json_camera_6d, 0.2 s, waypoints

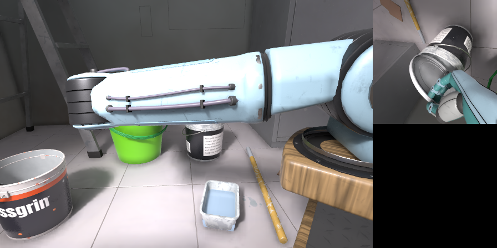R 6 -112 917, 67 -60 44, 32 77 55, 4, tips 16 35 123, 23 55 124, 6 54 124, -10 42 56, -22 42 51. Camera 517, -2 -94 -34
{"arm": {"position": [0.006, -0.112, 0.917], "rotation": [0.666, 0.232, -0.709, 0.321, 0.769, 0.554], "gripper": 0.004, "thumb": [0.016, 0.035, 0.123], "index": [0.023, 0.055, 0.124], "middle": [0.006, 0.054, 0.124], "ring": [-0.010, 0.042, 0.056], "little": [-0.022, 0.042, 0.051]}}

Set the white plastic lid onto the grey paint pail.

{"arm": {"position": [0.001, -0.103, 0.916], "rotation": [0.666, 0.235, -0.708, 0.289, 0.794, 0.536], "gripper": 0.028, "thumb": [0.015, 0.024, 0.124], "index": [0.024, 0.068, 0.125], "middle": [0.006, 0.068, 0.126], "ring": [-0.010, 0.040, 0.063], "little": [-0.021, 0.040, 0.057]}}
